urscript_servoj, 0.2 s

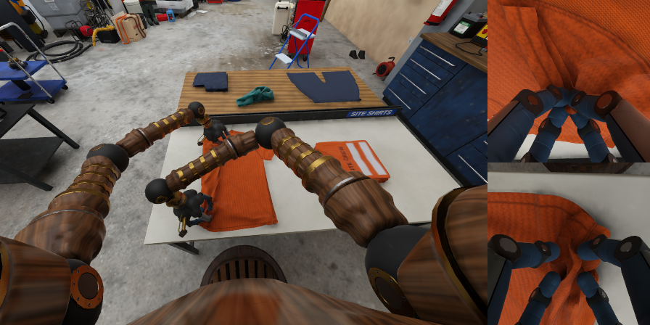R joints -9 73 -105 102 78 -98 69, 360 153 52, 1 -34 -94, 69 68 -24, 37, tips 0 -28 179, 28 0 179, 0 29 179, -28 0 178. L joints 30 66 -89 71 87 -67 -52, 792 51 43, 1 -42 -91, -2 91 -42, 2, tips 0 9 180, 11 1 180, -1 -13 180, -15 -1 180. Torso joints 392. Base. Head -5 55. Camera 110 -3 805, 57 -5 -82, -9 -100 0
servoj([-0.1622, 1.2764, -1.8353, 1.7850, 1.3614, -1.7064, 1.2094]) # right
rq_move(206) # right
set_thumb([0.000, -0.028, 0.179]) # right
set_index([0.028, 0.000, 0.179]) # right
set_middle([0.000, 0.029, 0.179]) # right
set_ring([-0.028, 0.000, 0.178]) # right
servoj([0.5250, 1.1590, -1.5611, 1.2326, 1.5133, -1.1613, -0.9144]) # left
rq_move(253) # left
set_thumb([0.000, 0.009, 0.180]) # left
set_index([0.011, 0.001, 0.180]) # left
set_middle([-0.001, -0.013, 0.180]) # left
set_ring([-0.015, -0.001, 0.180]) # left
set_torso([0.392])
set_base([0.000, 0.000, 0.0000])
set_head([-0.0866, 0.9582])

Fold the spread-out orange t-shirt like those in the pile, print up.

servoj([-0.1196, 1.2825, -1.8138, 1.8521, 1.3405, -1.6813, 1.2235]) # right
rq_move(203) # right
set_thumb([0.000, -0.030, 0.179]) # right
set_index([0.030, 0.000, 0.179]) # right
set_middle([0.000, 0.030, 0.179]) # right
set_ring([-0.030, 0.000, 0.178]) # right
servoj([0.5259, 1.1588, -1.5611, 1.2333, 1.5132, -1.1609, -0.9145]) # left
rq_move(255) # left
set_thumb([0.000, -0.024, 0.155]) # left
set_index([-0.034, 0.000, 0.142]) # left
set_middle([0.000, 0.033, 0.142]) # left
set_ring([0.031, 0.000, 0.143]) # left
set_base([0.000, 0.000, -0.0002])
set_head([-0.0888, 0.9593])
